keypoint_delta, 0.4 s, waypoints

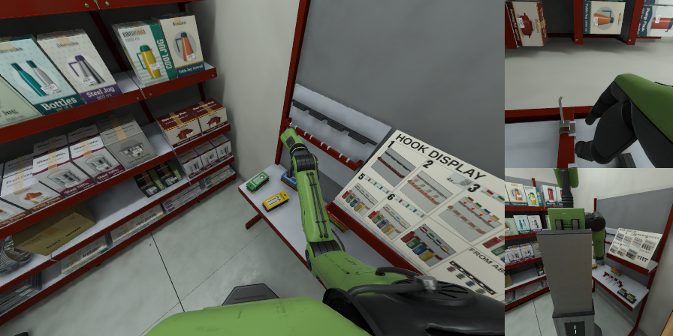R 185 494 588, 46 46 76, -67 -38 64, 15, tips 15 25 124, 15 68 125, 7 43 74, -10 40 66. Base. Head -6 50. Camera 915, 0 77 64, 100 0 0

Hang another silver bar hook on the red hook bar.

R501500501496498502502502496t500500500i500500500m500500500r500500500 B473500494
